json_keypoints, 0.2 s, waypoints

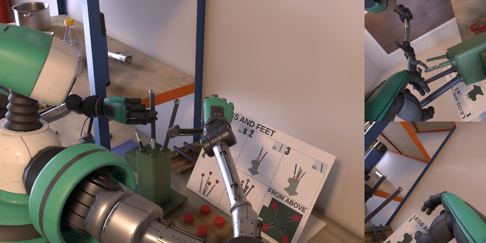R 532 -124 344, 53 47 -70, 58 41 71, 44, tips 15 17 124, 24 76 125, 6 76 125, -10 40 67, -21 39 60. L 502 73 302, 90 -43 -13, 40 90 -20, 30, tips 15 -24 124, 24 -69 125, 7 -70 125, -10 -40 66, -21 -39 60. Base. Camera -284 -741 897, 66 58 -48, 66 -75 1
{"right": {"points": [467.8, -180.0, 428.7, 513.1, -136.7, 321.5, 550.1, -110.5, 367.0], "thumb": [15.1, 17.1, 124.0], "index": [23.7, 76.2, 125.4], "middle": [6.1, 76.4, 124.9], "ring": [-9.7, 40.2, 66.5], "little": [-21.2, 39.0, 59.8]}, "left": {"points": [395.0, 124.4, 316.6, 512.5, 95.8, 296.5, 492.4, 50.7, 306.5], "thumb": [14.7, -23.8, 124.3], "index": [23.5, -68.9, 125.1], "middle": [6.7, -69.6, 125.3], "ring": [-9.9, -39.8, 66.2], "little": [-21.2, -38.8, 59.6]}, "base": [0.0, 0.0, 0.000]}

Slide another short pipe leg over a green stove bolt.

{"right": {"points": [466.9, -180.6, 428.4, 512.8, -136.4, 321.6, 549.8, -110.6, 367.7], "thumb": [15.2, 16.8, 124.0], "index": [23.7, 76.4, 125.4], "middle": [6.1, 76.5, 124.9], "ring": [-9.8, 40.0, 66.0], "little": [-20.6, 38.6, 59.3]}, "left": {"points": [371.7, 123.8, 354.0, 489.8, 105.4, 326.4, 473.6, 57.8, 336.6], "thumb": [14.9, -23.5, 124.0], "index": [23.5, -69.4, 125.1], "middle": [6.7, -69.7, 124.7], "ring": [-10.0, -39.8, 66.4], "little": [-21.0, -38.8, 59.7]}, "base": [-0.1, -0.7, 0.000]}
